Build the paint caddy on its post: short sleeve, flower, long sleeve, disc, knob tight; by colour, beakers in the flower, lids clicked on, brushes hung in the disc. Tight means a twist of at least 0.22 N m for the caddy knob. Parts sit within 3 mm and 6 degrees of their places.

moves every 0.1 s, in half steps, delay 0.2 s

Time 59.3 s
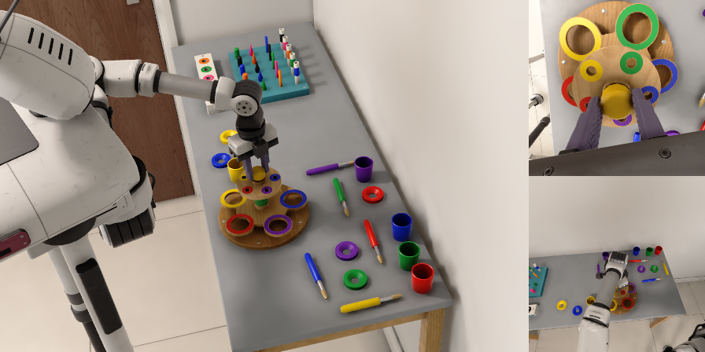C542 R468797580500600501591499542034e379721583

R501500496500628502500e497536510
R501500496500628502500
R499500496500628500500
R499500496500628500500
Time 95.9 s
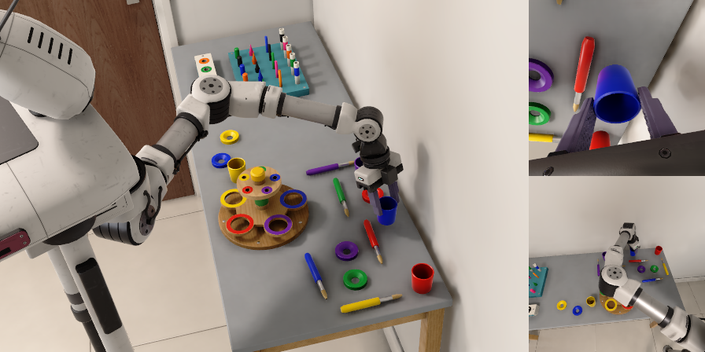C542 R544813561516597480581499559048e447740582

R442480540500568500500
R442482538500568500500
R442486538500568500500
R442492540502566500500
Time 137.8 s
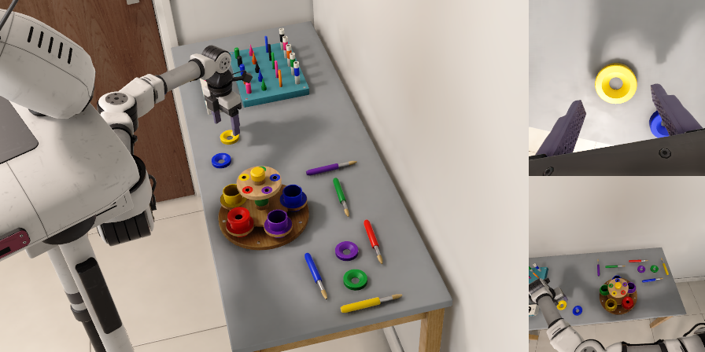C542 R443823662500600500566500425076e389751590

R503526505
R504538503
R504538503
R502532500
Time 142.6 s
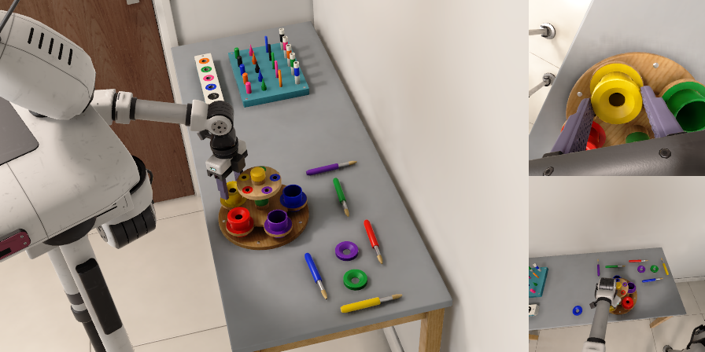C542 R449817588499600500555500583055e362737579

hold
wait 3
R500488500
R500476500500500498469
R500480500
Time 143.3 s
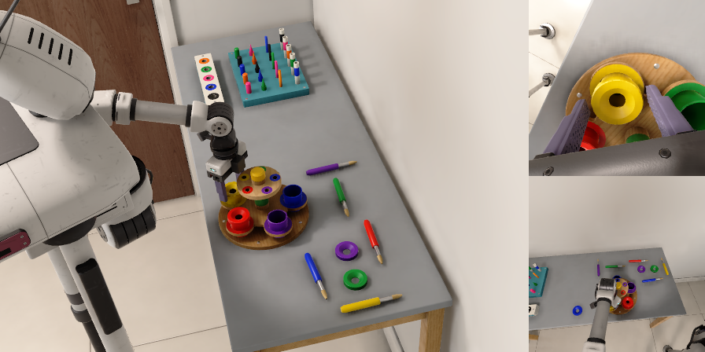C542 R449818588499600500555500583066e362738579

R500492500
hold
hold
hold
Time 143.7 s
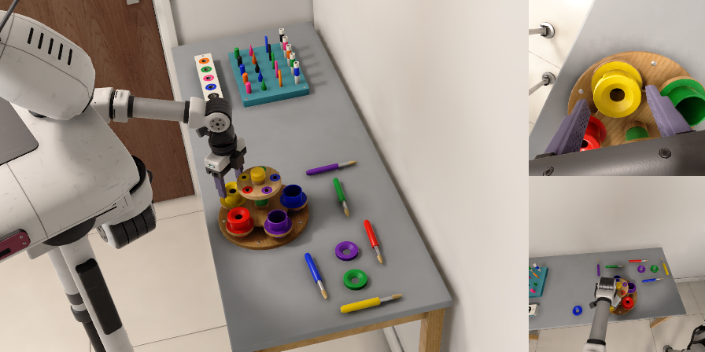C542 R449814588500600500555500583058e361736579

hold
R500508500
R500516500
R500520500
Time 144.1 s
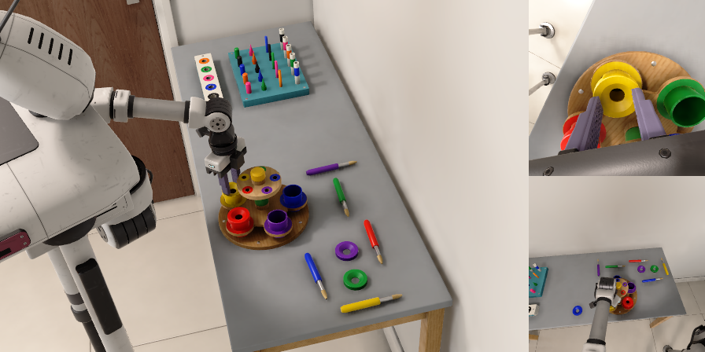C542 R449814588500600500555500583035e361736579

R500522500
R502528500
R502534500
R500536500
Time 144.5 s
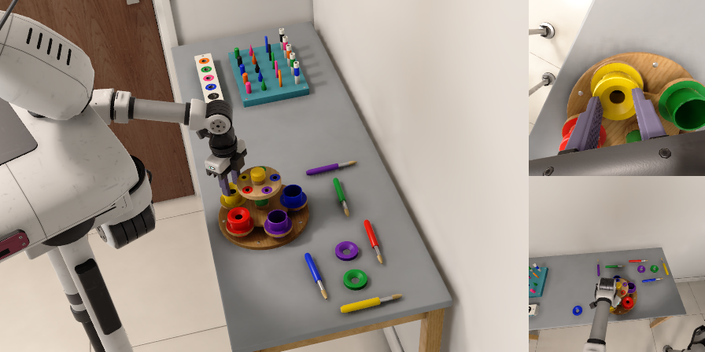C542 R449816588500600500555500583035e361737579

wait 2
R500516500
R500496500
R502460500500512498500
R504422501500526498500e493468491
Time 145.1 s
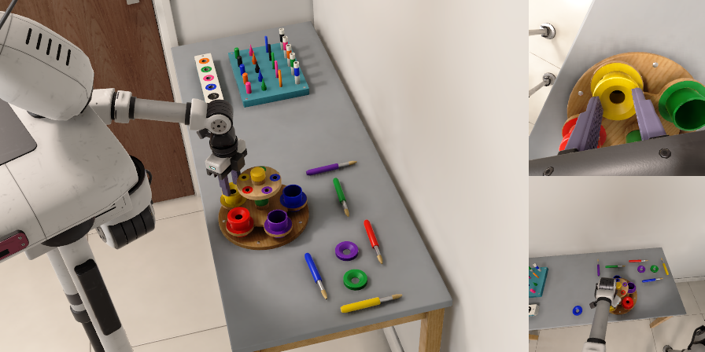C542 R449816588499600500555500583035e362737579

R512394500500542500500e503458494
R525390497500554500500e516458500
R550406491500562500500
R571428482500564500540
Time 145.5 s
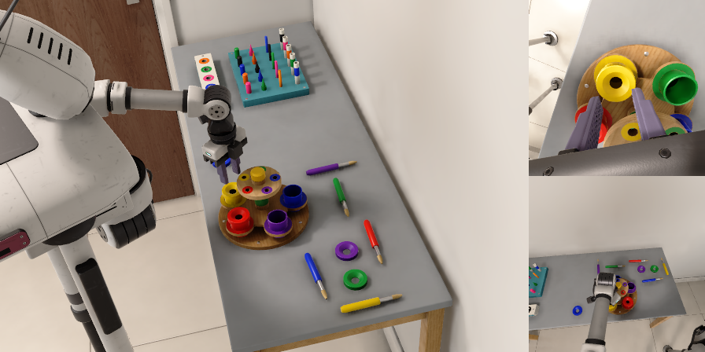C542 R450803588500600500568500573035e361731578

R587452470500564500540
R590468462500564500540
R587482454500564500540
R582490447500566500533
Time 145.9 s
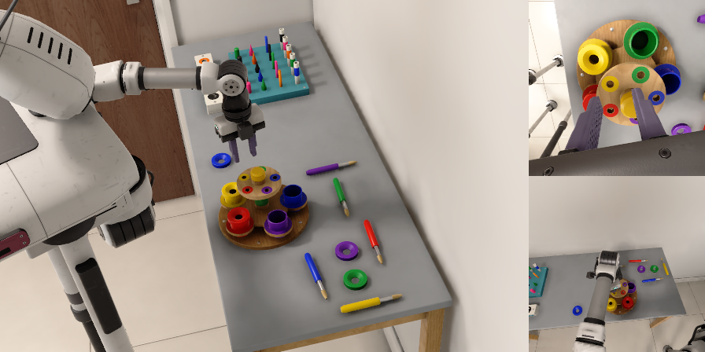C542 R463787585500600500593500536035e372725582

R577502440500566498500
R572514437500564498500
R564528434500564498500e581526516
R560538434500564500500e581534514
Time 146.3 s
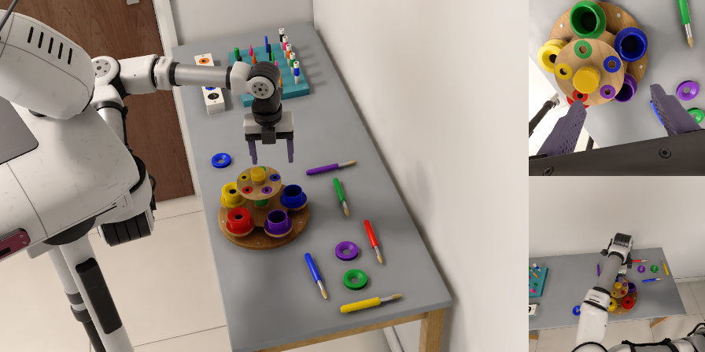C542 R480784574500600500600500490075e390725588

R560548436500564500500
R561554440500564498500
R564560445500564498500
R568566449500564498500
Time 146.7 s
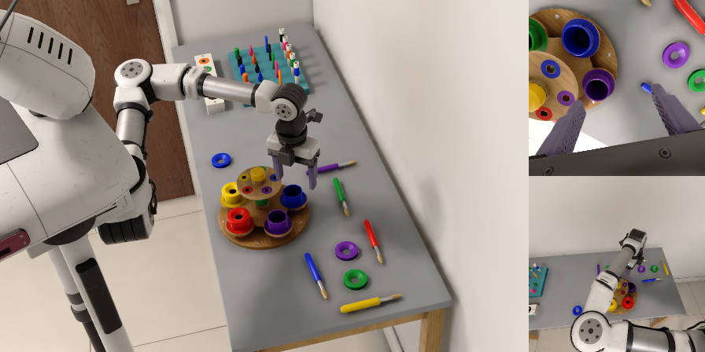C542 R493791561499600500585500447076e407731590

R573572454500564500500
R575576458500564500500
R572576464500558498500
R563572471500548498500
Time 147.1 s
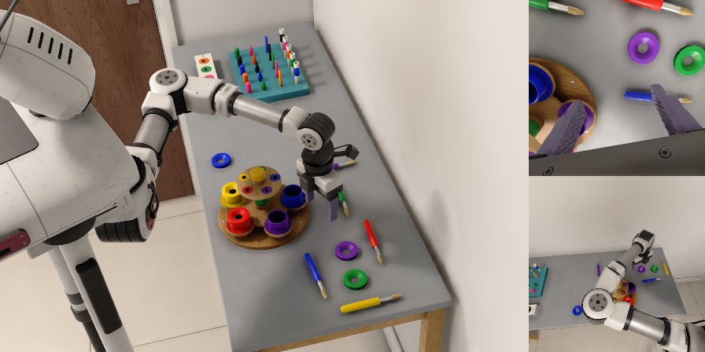C542 R507805550500600500552500415076e426739589

R541560482500528498500
R517546492500512498500
R502526500
hold
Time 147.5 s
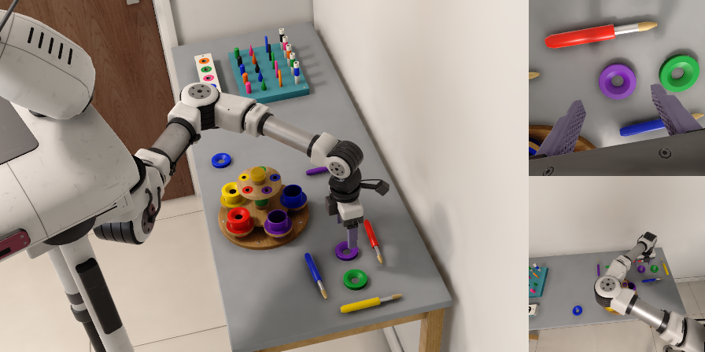C542 R520819544500600500521500402076e440747585

hold
hold
R498512500
R494526499
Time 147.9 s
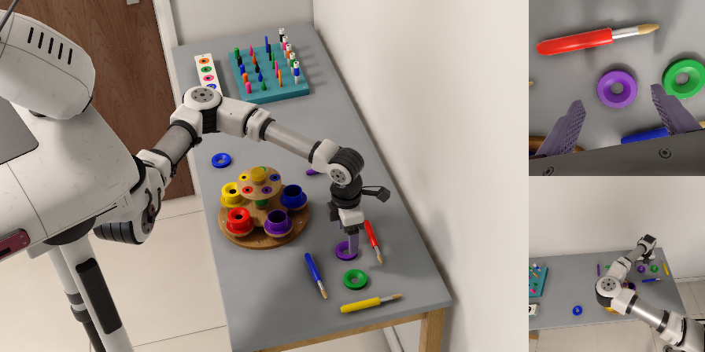C542 R520823544500600500520500402076e440749585

R494540499
R496542499
R498536500
R498526500
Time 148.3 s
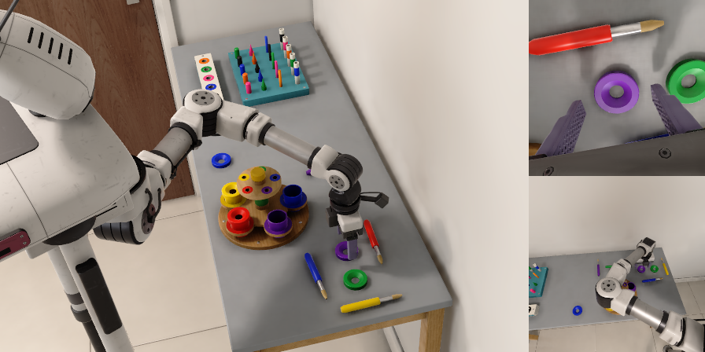C542 R519828544500600500520500402076e440751585

R500514500
hold
R500500500
R500500500500500500470
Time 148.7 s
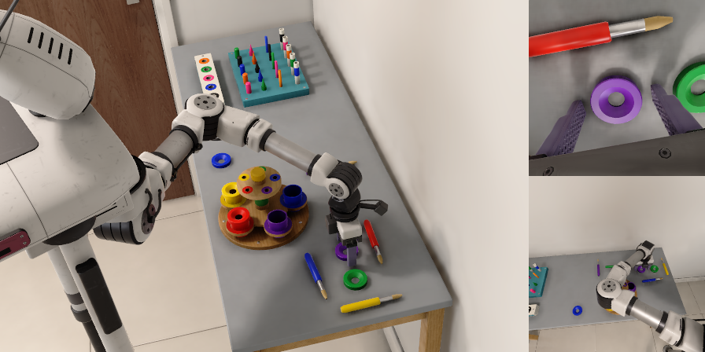C542 R519833544500600500520500402076e440754585

hold
hold
hold
hold
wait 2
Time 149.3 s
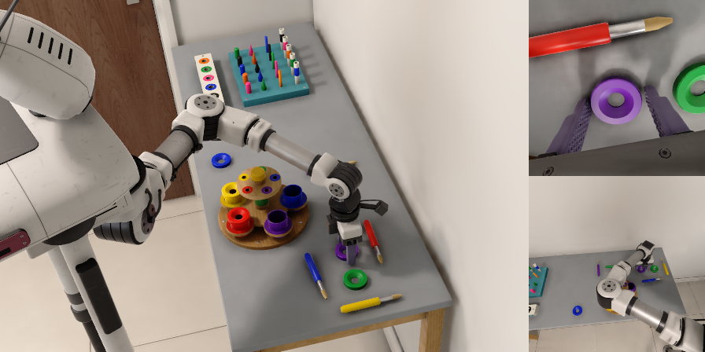C542 R519833544500600500520500402056e440754585

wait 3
R496480501500502500500
R490460503500508500500
R465446507500526500500e464472515
R440444510500546500500e442468522
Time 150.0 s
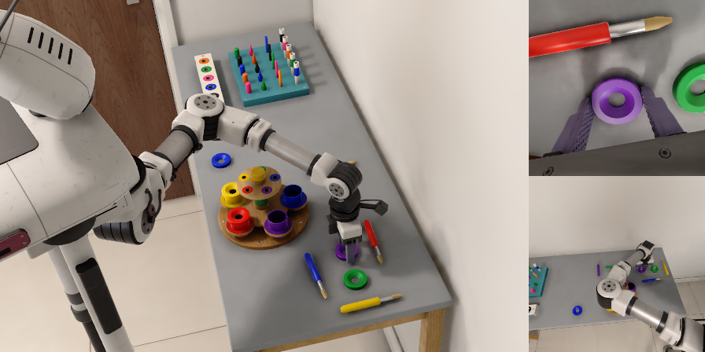C542 R519832544500600500520500402055e440754585

R423442513500560500500
R419444513500566500500
R419450515500568502500
R420454521500568502500
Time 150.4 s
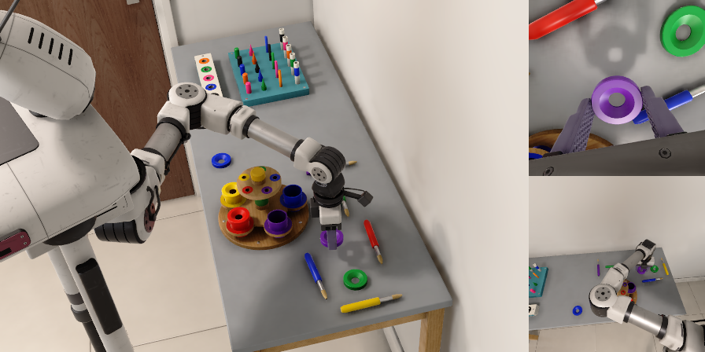C542 R508820546501600500492500400055e429747589

R417466529500568500500
R414478538500566500500e394488503
R424492548500552500500e401500498
R442504554500534502500
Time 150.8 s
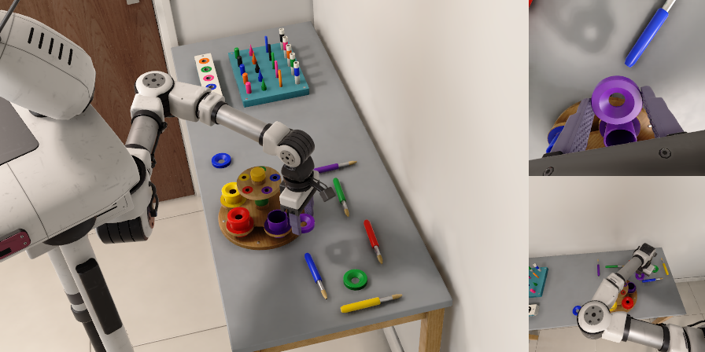C542 R494812549500600500451500413055e411740591

R463516547500516502500
R479522531500506500500
R492516515
R497506506
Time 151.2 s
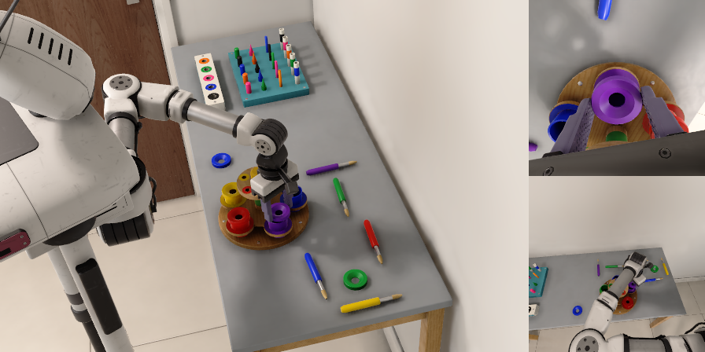C542 R479811560500600499426499433055e394740591

hold
hold
R500510500502500500500
R502518500
R502522500
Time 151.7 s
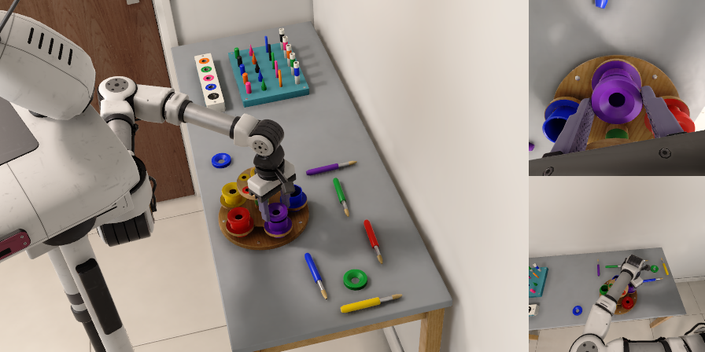C542 R478813562500600499425500434055e392741591

R500520500500500500511
R500512500
R500512502
hold
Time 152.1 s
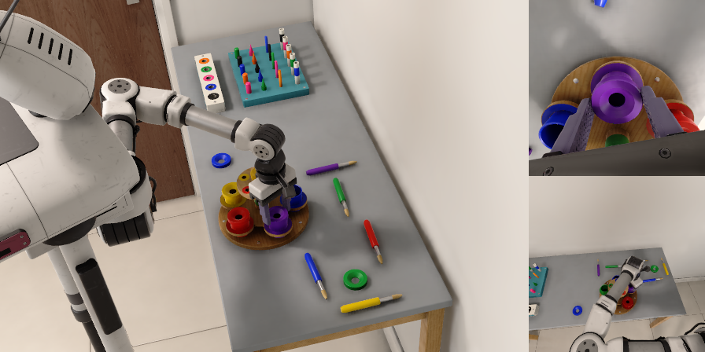C542 R478816562500600500425500434055e393743591

hold
hold
hold
hold
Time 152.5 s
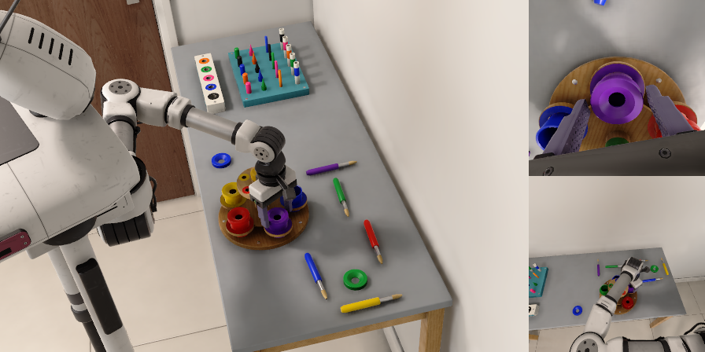C542 R478818562500600500425500434066e393743591

R500492500
R500484500
R500482500502500500500
R500484500
hold
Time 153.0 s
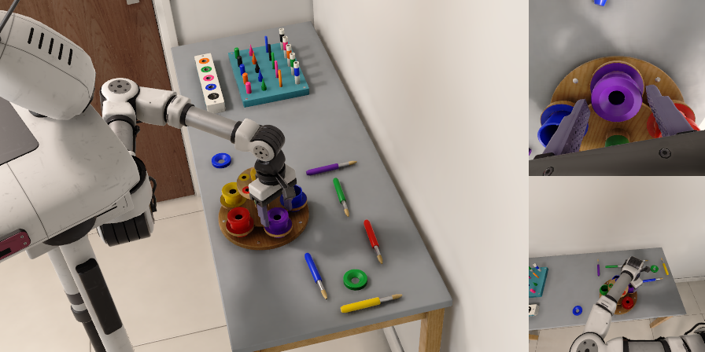C542 R478816562500600500425500434066e393742591

hold
hold
R500500500500500500469
hold
hold
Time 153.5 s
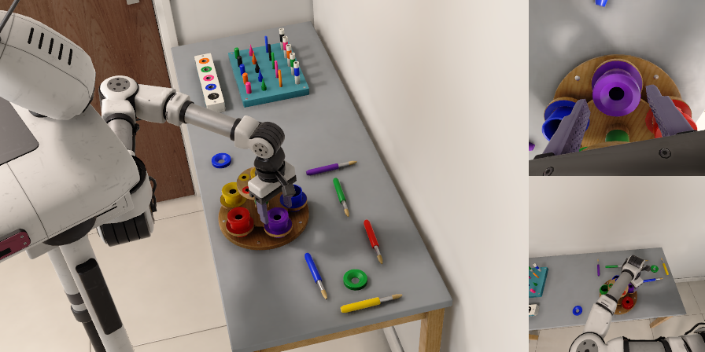C542 R478814562500600501425501434066e393741591

hold
hold
hold
R500504500
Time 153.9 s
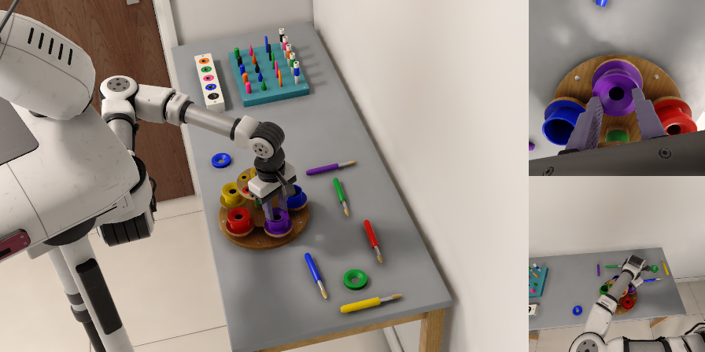C542 R478814562500600501425501434035e393741591

R500512500
R500520500
R502522500
R502526500
R502530500
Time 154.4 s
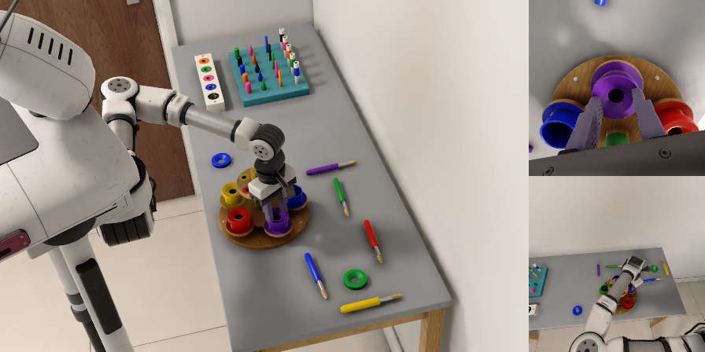C542 R478816562500600501425501434035e393742591

R502534500
hold
hold
R502514500
R504492499498498500500
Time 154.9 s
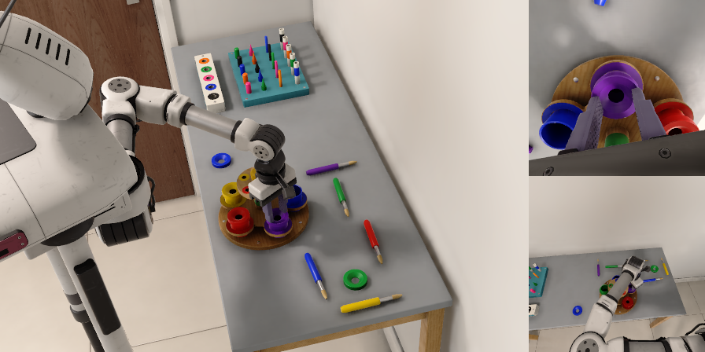C542 R478816562500600501425501434035e394742591

R516470488500488500500
R534450475500476498540
R557450452500456500540
R578462436500442500540
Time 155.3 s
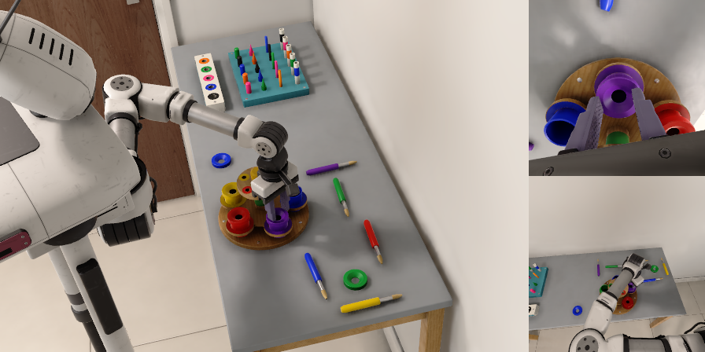C542 R480812560499600501429500430035e395740591

R585482427500434500540e618496497
R583496427500430500500
R581506427498428500500
R581512429498428498500
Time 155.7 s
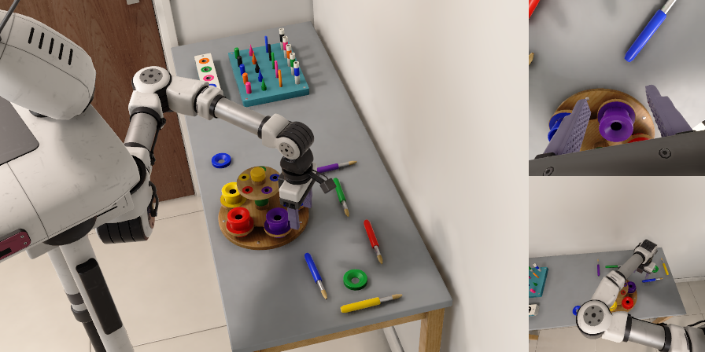C542 R495806547499600501462501407072e413737591

R579524426498430498500
R577534426500430500500
R571550429500436500500
R559562438500444500500
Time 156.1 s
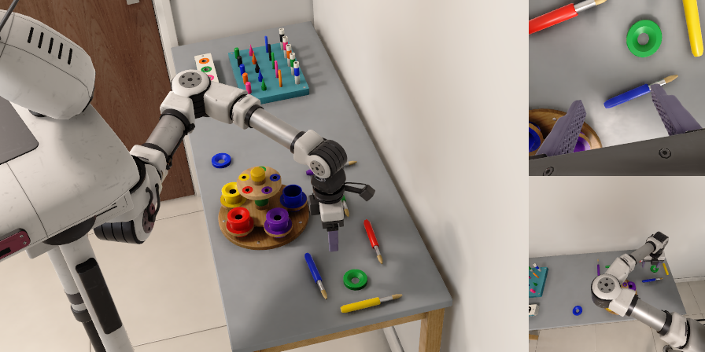C542 R512809532500600500512500401076e436738586

R536560461500464498500
R516550484500482498500
R502528498
hold
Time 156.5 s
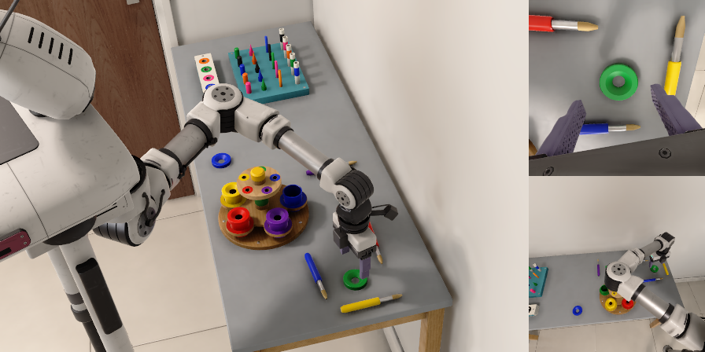C542 R522821521500600501544501410076e453744579

hold
R500500500
hold
R500508500
R500520500
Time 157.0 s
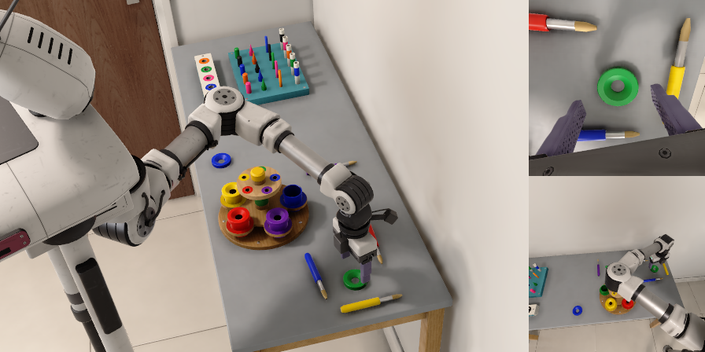C542 R522823521500600500545500411076e454746579

R500532498
R500540498498502500500
R500538498
R500530500500500500500
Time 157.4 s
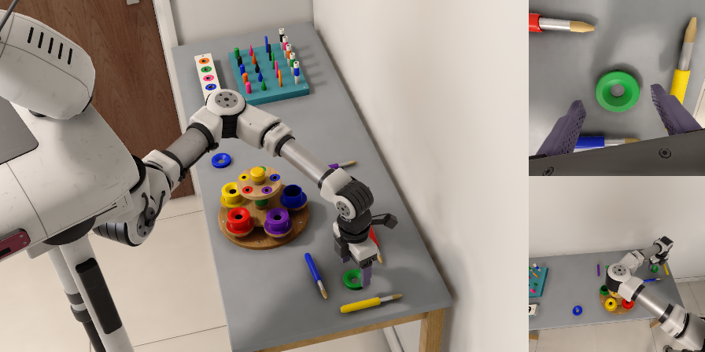C542 R522828521500600500545500411076e454748578

R498520500
hold
R500502500
hold
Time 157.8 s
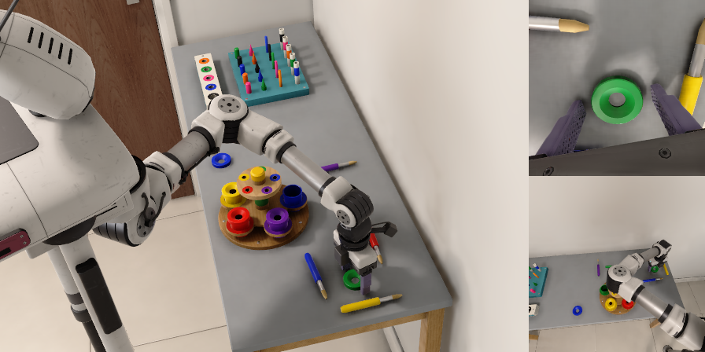C542 R522833521500600500544500410076e455751578

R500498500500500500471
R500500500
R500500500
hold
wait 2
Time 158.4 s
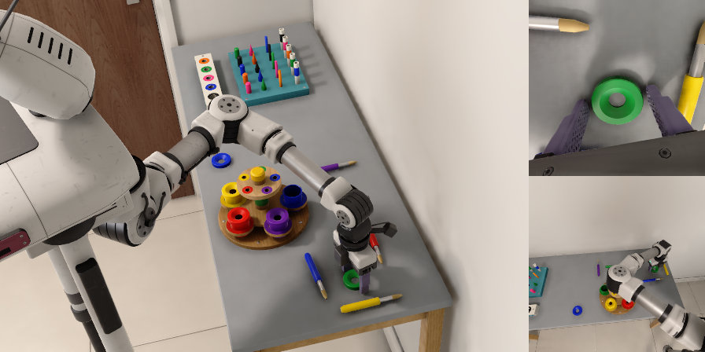C542 R522833521500600500544500410059e455751578

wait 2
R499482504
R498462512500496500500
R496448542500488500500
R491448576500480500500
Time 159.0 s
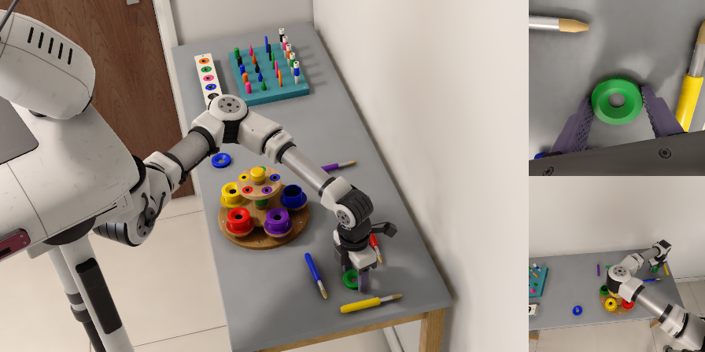C542 R522832521500600500544500410056e454751578

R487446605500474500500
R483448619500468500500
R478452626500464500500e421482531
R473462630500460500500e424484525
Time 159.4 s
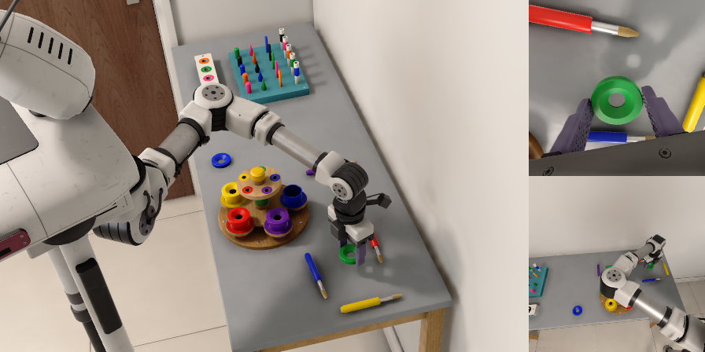C542 R520821535500600500555500417056e445744583

R467476633500458502500e424486522
R461484632500458500500e427492518
R453488629500458500500
R448488626502458500500
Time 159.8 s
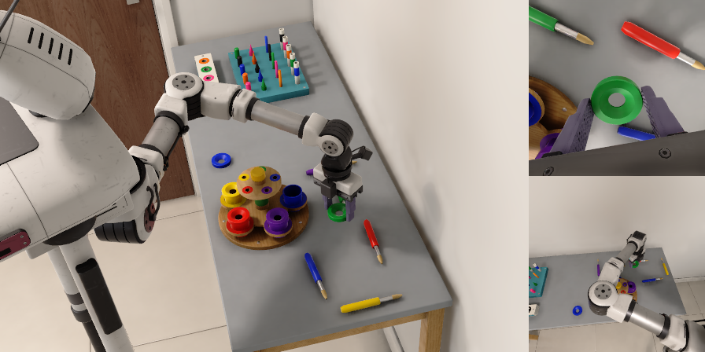C542 R515813561500600499576500435056e429740589

R433488618502458502500
R416488605500460502500
R398492591500462500500
R386496575500464500500
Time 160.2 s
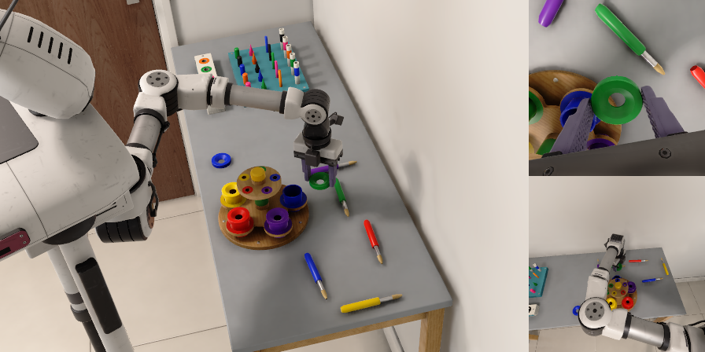C542 R504811587500600500592500460056e414739591

R387502557500468500500
R398504538500474500500
R426506512500482502500
R451508487500490502500
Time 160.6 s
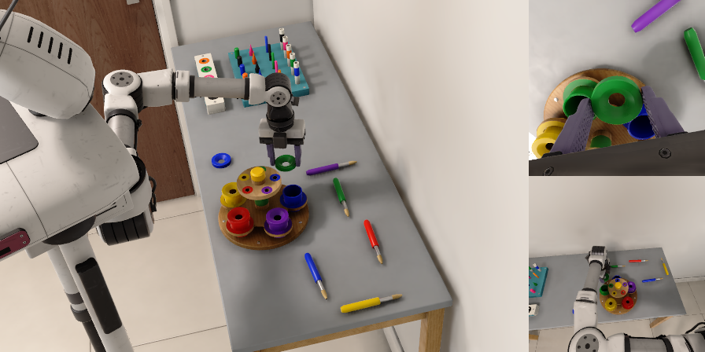C542 R482810603501600500599499485056e393737590

R478516473
R490520470
R499516482
hold
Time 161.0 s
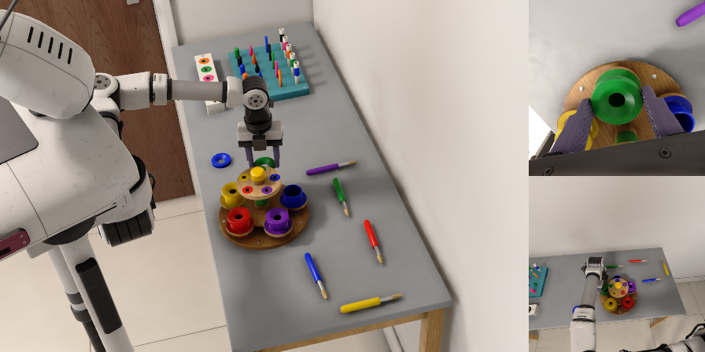C542 R471812602500600500600500494056e382736588

R500500498
hold
R500500500
R500508500
R500516498502500500500
